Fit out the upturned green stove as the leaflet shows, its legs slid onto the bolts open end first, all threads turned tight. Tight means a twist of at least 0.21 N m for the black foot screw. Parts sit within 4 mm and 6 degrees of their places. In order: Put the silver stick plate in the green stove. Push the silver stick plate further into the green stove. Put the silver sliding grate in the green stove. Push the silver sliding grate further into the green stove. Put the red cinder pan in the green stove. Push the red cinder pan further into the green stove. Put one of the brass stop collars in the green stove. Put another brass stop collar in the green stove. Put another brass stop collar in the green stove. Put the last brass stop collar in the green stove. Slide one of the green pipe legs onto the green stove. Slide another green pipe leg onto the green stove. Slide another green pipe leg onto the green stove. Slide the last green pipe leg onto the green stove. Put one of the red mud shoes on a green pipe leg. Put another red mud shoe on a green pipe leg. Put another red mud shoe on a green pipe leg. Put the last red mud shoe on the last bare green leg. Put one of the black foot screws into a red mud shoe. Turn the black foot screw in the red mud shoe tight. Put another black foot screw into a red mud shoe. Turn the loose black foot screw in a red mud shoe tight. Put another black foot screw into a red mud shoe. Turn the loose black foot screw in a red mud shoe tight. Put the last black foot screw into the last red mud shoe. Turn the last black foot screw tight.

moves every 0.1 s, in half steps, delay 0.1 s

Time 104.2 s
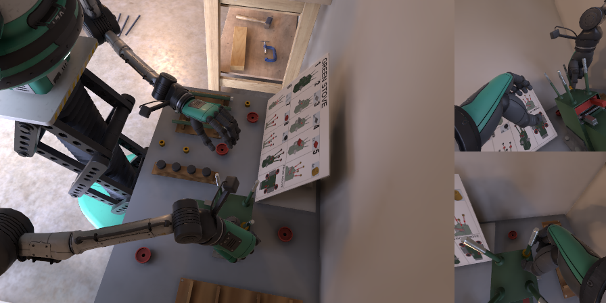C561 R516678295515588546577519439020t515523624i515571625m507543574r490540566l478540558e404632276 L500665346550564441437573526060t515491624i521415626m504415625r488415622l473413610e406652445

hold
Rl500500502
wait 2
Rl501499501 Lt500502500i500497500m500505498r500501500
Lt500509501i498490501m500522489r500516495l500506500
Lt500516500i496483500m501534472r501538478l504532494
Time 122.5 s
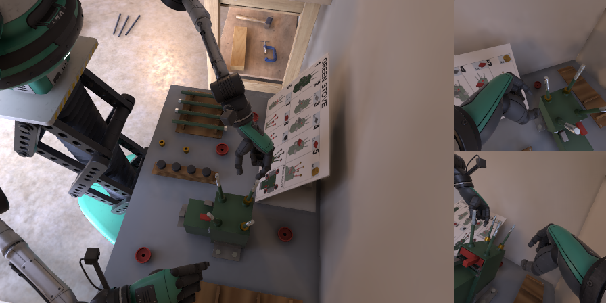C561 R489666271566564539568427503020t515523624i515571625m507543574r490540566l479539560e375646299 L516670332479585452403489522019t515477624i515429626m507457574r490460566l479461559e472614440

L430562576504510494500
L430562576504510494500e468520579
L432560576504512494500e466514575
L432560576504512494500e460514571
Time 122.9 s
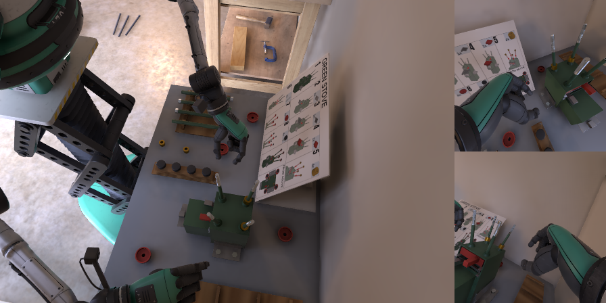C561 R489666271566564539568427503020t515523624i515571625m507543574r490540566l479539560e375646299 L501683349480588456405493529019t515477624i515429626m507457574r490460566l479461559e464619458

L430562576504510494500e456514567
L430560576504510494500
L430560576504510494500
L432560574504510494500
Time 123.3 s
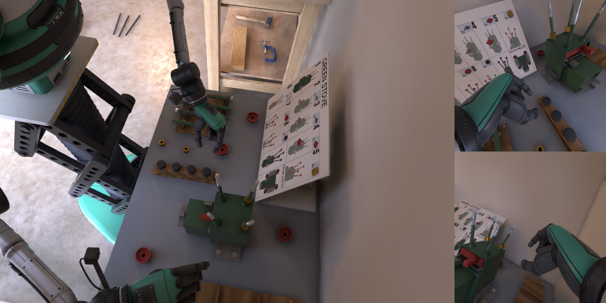C561 R489666271566564539568427503020t515523624i515571625m507543574r490540566l479539560e375646299 L486697366482590460407497536019t515477624i515429626m507457574r490460566l479461559e454622472

L434562572504510494500
L438560566504510494500
L455554539
L474544513
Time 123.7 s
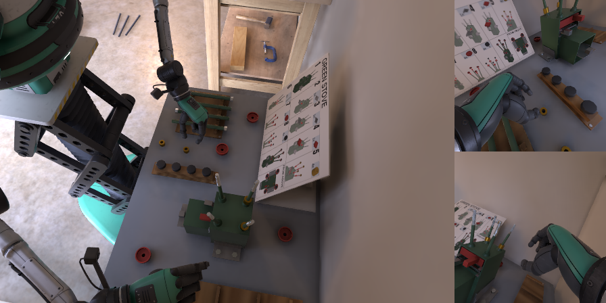C561 R489666271566564539568427503020t515523624i515571625m507543574r490540566l479539560e375646299 L473711379483591463409500542019t515477624i515430626m507457574r490460566l479461559e443625480

L490526498
hold
L500500500500502500500
hold
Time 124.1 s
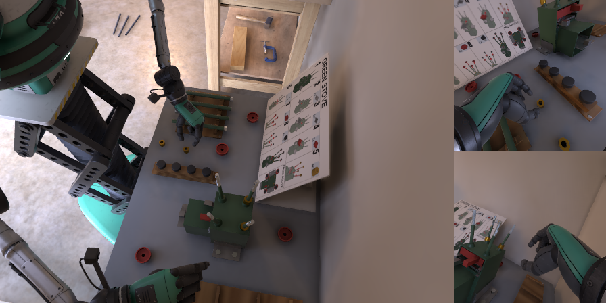C561 R489666271566564539568427503020t515523624i515571625m507543574r490540566l479539560e375646299 L472713379483591463409500542019t515477624i515430626m507457574r490460566l479461559e441627479

hold
L498508496
L494516490500498500500e500510488
L492522486
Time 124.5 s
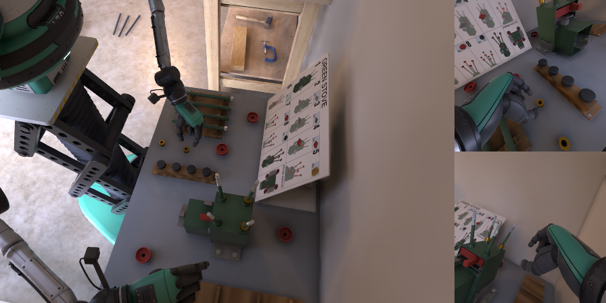C561 R489666271566564538568427503020t515523624i515571625m507543574r490540566l479539560e375646299 L471715378483591463409500542019t515477624i515430626m507457574r490460566l479461559e441628478

L492524486
L492524490
L496518492
L498510498
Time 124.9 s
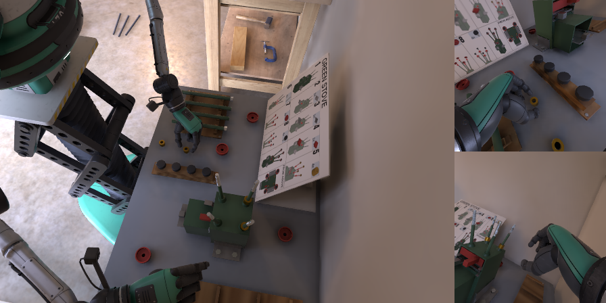C561 R489666271566564539568427503020t515523624i515571625m507543574r490540566l479539560e375646299 L470720375483591463409500542019t515477624i515430626m507457574r490460566l479461559e440631474

hold
L500502500
hold
Lt500498500i500503500
Lt500496500i500506500
hold
Lt500496500i500506500
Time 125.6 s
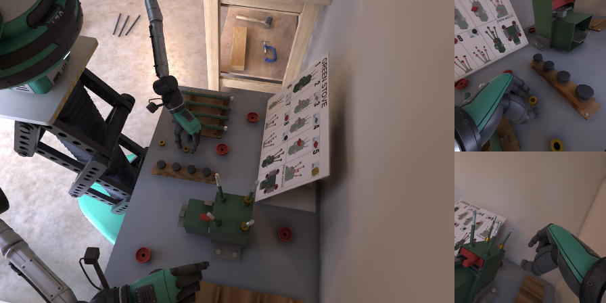C561 R489666271566564539568427503020t515523624i515571625m507543574r490540566l479539560e375646299 L470720375483591463409500542015t515475624i515433626m507457574r490460566l479461559e440632474

Lt499496500i500506500
Lt499496500i500507500
Lt500496500i501507499
Lt500498500i500504499
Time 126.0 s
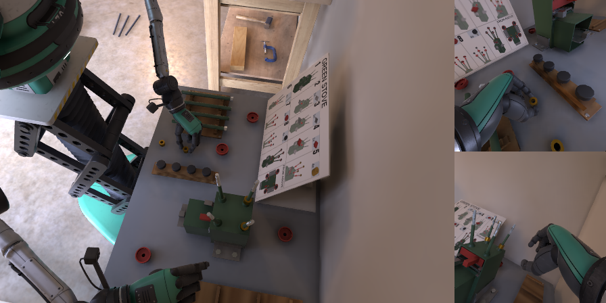C561 R489666271566564539568427503020t515523624i515571625m507543574r490540566l479539560e375646299 L470720375483591463409500542008t515471625i516439626m507457574r490460566l479461559e440632474

Lt500494499i501508498m500500499r500500499
Lt501488497i502513496m500500497r500500497l500500498
Lt501483495i503518494
Lm500500497r500500497l501500497
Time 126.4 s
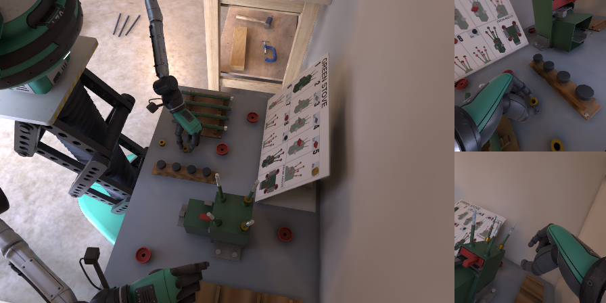C561 R489666271566564539568427503020t515523624i515571625m507543574r490540566l479539560e375646299 L470720375483591463409500542006t515471624i516441626m507456573r490460564l479461558e440632474

Lt501483495i503518494m500500497r500500497
Lm500500497l501499498
Lm500500497r500500497l500500498
Lt501487496i502513495
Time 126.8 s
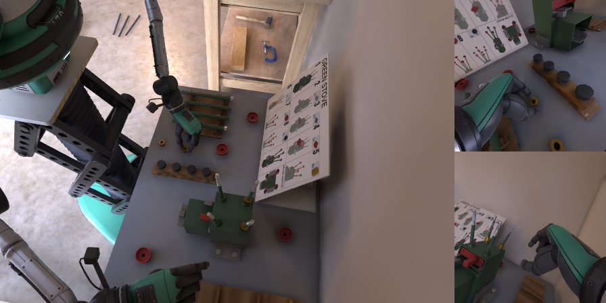C561 R489666271566564539568427503020t515523624i515571625m507543574r490540566l479539560e375646299 L470720375483591463409500542006t515471625i516442626m507456569r490460561l479460555e440632474

Lt500495499i500504499m500500501r500500501l500501500
Lt500501500i500499500l500500501
Lt500501500i500499500
Lt500502500i500498500
Lt500502500i500498500
Lt500506500i499493500m500500501r500500501l501500501
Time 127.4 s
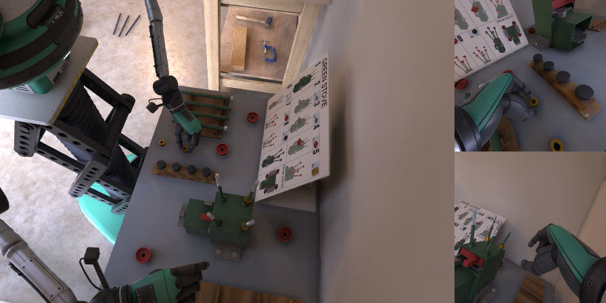C561 R489666271566564539568427503020t515523624i515571625m507543574r490540566l479539560e375646299 L470720375483591463409500542009t516473625i516440626m507456570r490460562l478460556e440632474

Lt500510500i499487499m500500502r500500502l500500502
Lt499510500i499486499r500500502l501501502
Lt499508499i499488498m500500502r500500502l500500502
Li500496499m500500502r500500502l500500502
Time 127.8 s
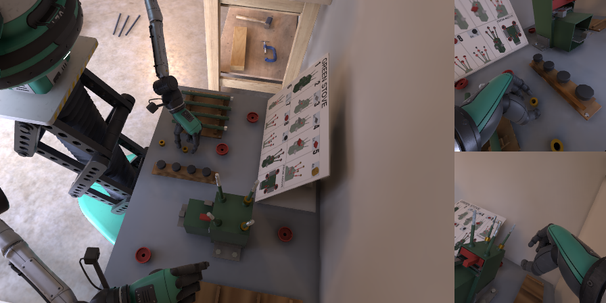C561 R489666271566564539568427503020t515523624i515571625m507543574r490540566l479539560e375646299 L470720375483591463409500542025t516481624i515426625m507456572r490460564l479461558e440632474

L500500500t499496500i500501500m500500503l500500502
Lt500487499i501509500m499500500r500499500l501500500
Lt501481497i502515498m500500497r500500497l501500497
Lt501482496i502515497r500500497
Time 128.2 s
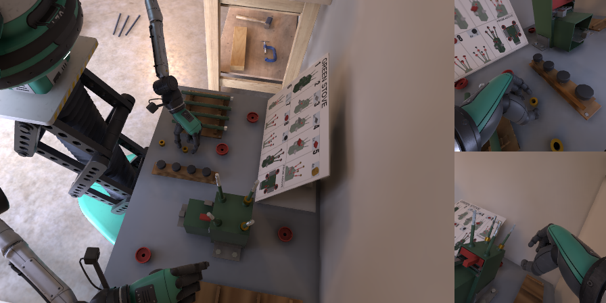C561 R489666271566564539568427503020t515523624i515571625m507543574r490540566l479539560e375646299 L470720375483591463409500542007t516469622i516436623m506456571r490460564l479461557e440632474

L500496500t500488498i501511498m500500497r500500497
L504480508t500495500i500505500m500500497r500500497l501499498
L506464516500500498500t499504502i499496502m500500497l501499498
L507458518t499507501i499494501m500500497r500499497l500500498
